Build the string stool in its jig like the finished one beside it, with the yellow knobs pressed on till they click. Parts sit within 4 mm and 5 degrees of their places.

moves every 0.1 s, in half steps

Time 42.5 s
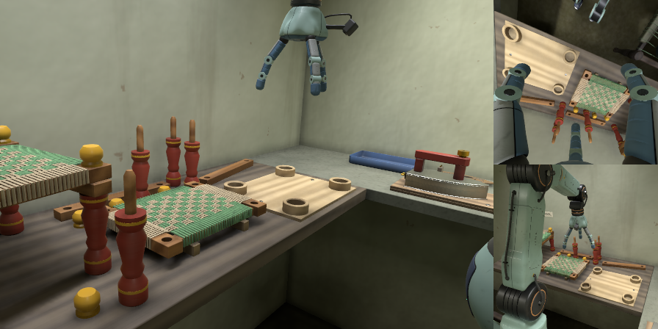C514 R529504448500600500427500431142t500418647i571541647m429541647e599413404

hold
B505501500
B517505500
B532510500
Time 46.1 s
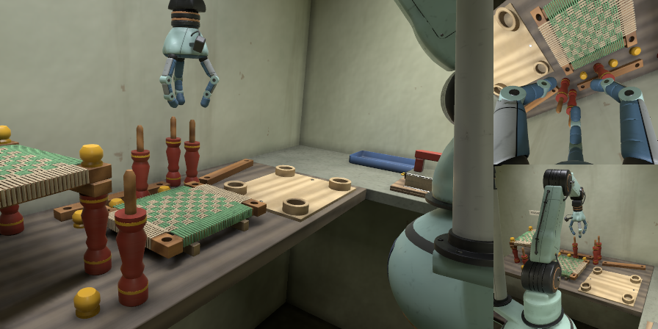C514 R468516459500600500400500510051t500461646i526515645m474515645e546427427

R460514496500530500500t500513498i487493496m513493496
R458514496500530500500t500501501i506503502m494503502
R458514494500528500500t500499501i505503501m495503501
R460514494500528502500
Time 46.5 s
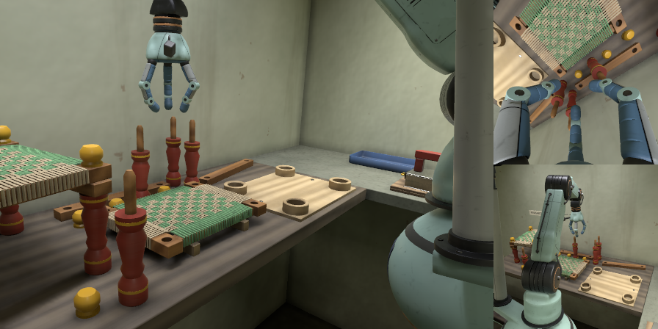C514 R460519458501600500404501529049t500465646i527516646m473516646e539433428

R458514496500530502500
R458514496500530500500
R458514496500528500500
R462512496502526502500
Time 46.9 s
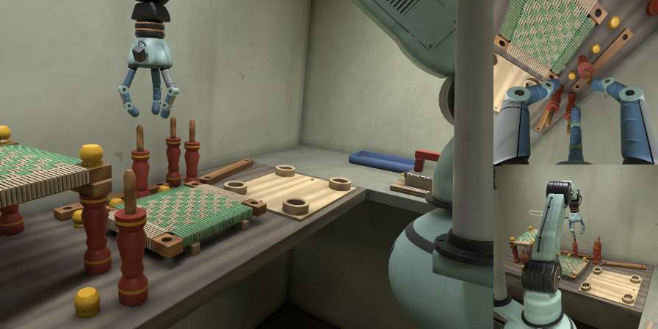C514 R450522456500600500414500551055t500464647i531518646m469518646e531440429

R468510497502524500500
R476508496500518500500
R482506496500512502500
R490504499500506502500
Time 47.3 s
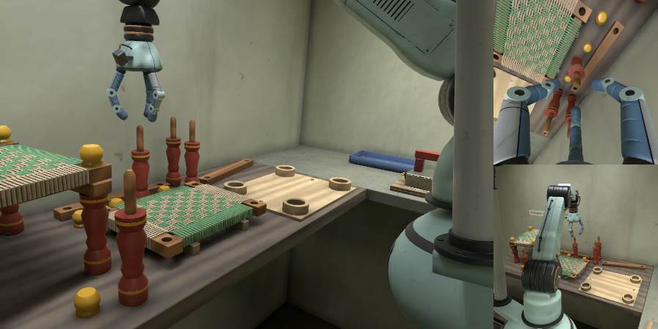C514 R445524456500600500421500562055t500464647i531518646m469518646e527444429

R496502502500502500500
hold
R500500500
hold
hold
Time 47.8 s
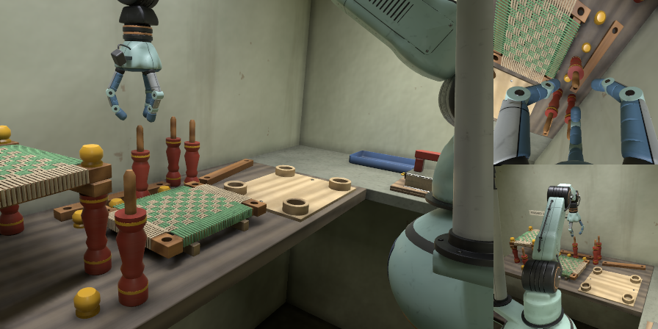C514 R445524456500600500421500562055t500464647i531518646m469518646e527445429

R500508498
R500520498
R500536496
R500548496
